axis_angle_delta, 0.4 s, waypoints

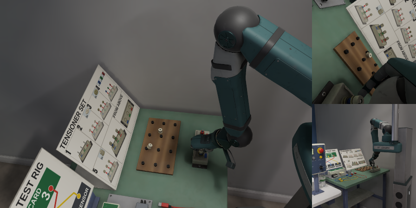R 350 -230 938, -8 -28 -96, 96 -29 0, 5, tips 14 32 124, 16 60 125, 7 43 64. Camera 476 310 1824, 4 -66 -75, -100 1 -6

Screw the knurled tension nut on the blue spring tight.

position: 0.0 -0.2 0.0; rotation: 0.54 -0.26 -0.80 15.8; gripper: 0.0; thumb: 0.4 1.1 -0.3; index: 0.0 -0.6 -0.2; middle: 0.0 0.1 -0.1
